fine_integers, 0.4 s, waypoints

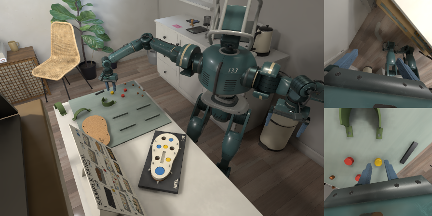R 227 -716 48, 2 1 -100, 41 -91 0, 36. L 258 343 252, 0 0 -100, 0 -100 0, 110. Base. Camera 1044 278 876, -64 -44 -63, -55 83 -2
22686,-71576,4843,-30713,-6522,-259,3644,25803,34284,25204,-31401,-22,-64,11000,0,0,0

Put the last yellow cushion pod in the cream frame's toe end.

22609,-71638,3102,-30752,-6532,-139,3644,25806,34280,25204,-31400,-19,-63,11000,-10,-22,-2
